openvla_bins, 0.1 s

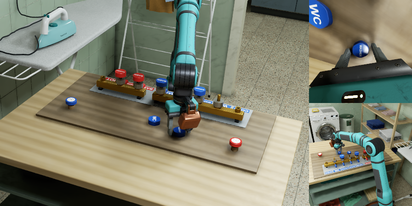R 92 101 1853, -6 87 49, 95 -10 30, 63. Base. Camera 1004, 6 -87 -48

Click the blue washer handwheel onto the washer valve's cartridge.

128 128 128 127 128 128 54 128 128 128
